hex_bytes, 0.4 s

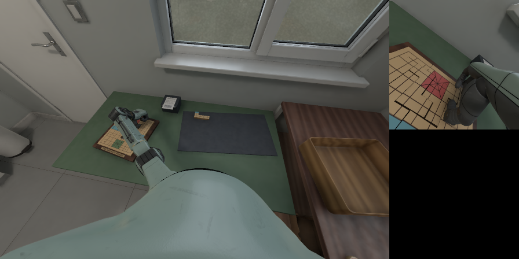R -381 753 585, 3 100 0, 33 -1 94, 22, tips 23 27 129, 23 85 130, 8 53 82, -13 49 74. Base. Camera 780, 0 82 57, 100 0 0

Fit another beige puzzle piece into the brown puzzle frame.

800800800800800800D4B7F88207F98017DD7FE80080084F8017F9830800800800
